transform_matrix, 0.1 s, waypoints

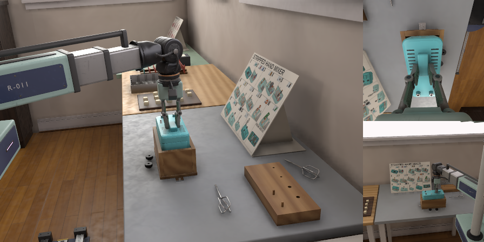R 595 261 150, 0 1 -100, -100 -1 0, 21. Base. Camera 493 -791 562, 12 93 -36, 99 -14 -5
matrix: 0.013 -1.000 0.000 0.595 -1.000 -0.013 0.006 0.261 -0.006 0.000 -1.000 0.150; gripper: 0.021
base: 0.000 0.000 0.000

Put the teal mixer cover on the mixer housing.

matrix: 0.014 -1.000 0.007 0.595 -1.000 -0.014 0.001 0.261 -0.001 -0.007 -1.000 0.150; gripper: 0.025
